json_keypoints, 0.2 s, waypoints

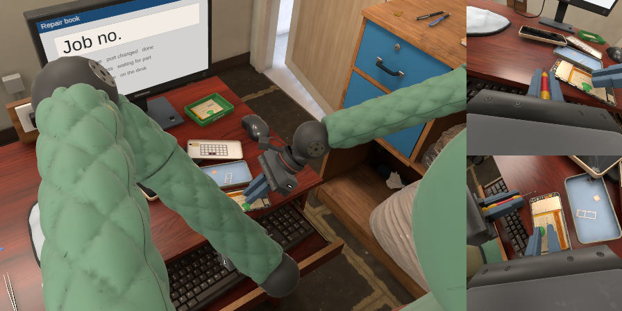R 606 -192 31, 18 64 -74, 96 -27 0, 13. L 582 -86 16, 95 10 -28, 10 -99 0, 13. Base. Camera 95 211 824, 58 -40 -71, -53 -85 4
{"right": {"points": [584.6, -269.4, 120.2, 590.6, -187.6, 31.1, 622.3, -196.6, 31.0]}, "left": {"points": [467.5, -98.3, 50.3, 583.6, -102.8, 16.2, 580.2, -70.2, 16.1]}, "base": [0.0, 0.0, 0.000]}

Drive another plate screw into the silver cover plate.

{"right": {"points": [584.8, -269.6, 120.2, 590.6, -187.6, 31.2, 622.4, -196.6, 31.1]}, "left": {"points": [468.3, -98.1, 49.7, 583.3, -96.3, 14.3, 581.3, -76.4, 14.3]}, "base": [0.0, 0.1, 0.000]}
